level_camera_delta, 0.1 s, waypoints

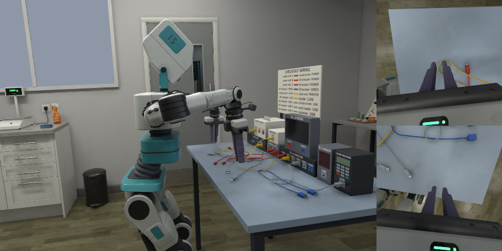R 194 300 1009, 11 99 2, 21 0 -98, 18. L 159 380 1747, -4 99 13, 95 0 30, 18. Base. Camera 444, -1 15 99, 100 5 0

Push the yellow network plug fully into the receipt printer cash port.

R500499500 L501514498499534500500 B500500500
